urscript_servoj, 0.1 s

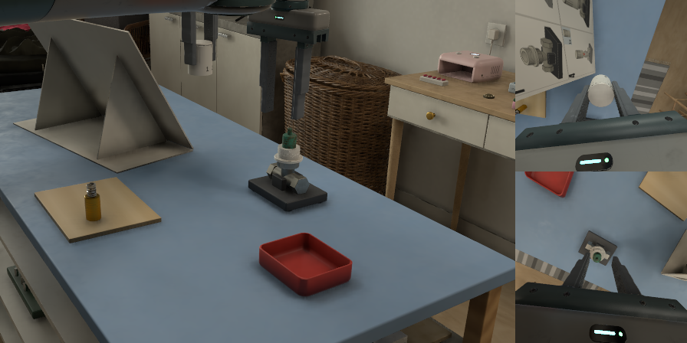R joints 90 -1 -87 47 89 -92 27, 750 30 165, -2 0 -100, -35 94 1, 50. L joints 91 35 -85 64 -92 95 138, 757 327 197, 0 0 -100, 94 33 0, 49. Torso joints 743. Camera 138 -801 457, 52 77 -37, 83 -55 3
servoj([1.5684, -0.0146, -1.5257, 0.8205, 1.5525, -1.6070, 0.4767]) # right
rq_move(155) # right
servoj([1.5929, 0.6076, -1.4829, 1.1113, -1.6051, 1.6661, 2.4147]) # left
rq_move(158) # left
set_torso([0.743])

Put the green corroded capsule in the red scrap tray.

servoj([1.5571, -0.0442, -1.5309, 0.7358, 1.5302, -1.5850, 0.4207]) # right
servoj([1.5933, 0.6075, -1.4828, 1.1123, -1.6046, 1.6668, 2.4157]) # left
rq_move(177) # left
